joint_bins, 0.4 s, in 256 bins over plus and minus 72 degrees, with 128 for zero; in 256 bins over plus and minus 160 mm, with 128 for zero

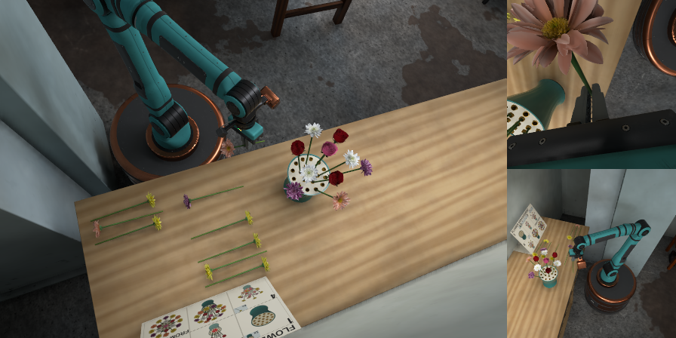R joints -21 -21 118 -2 71 -85, 460 143 968, 21 4 -98, -94 -27 -21, 4. Base. Camera 832 -183 1968, -26 28 -92, 51 85 11

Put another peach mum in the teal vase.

101 138 116 94 145 148 16 128 128 128
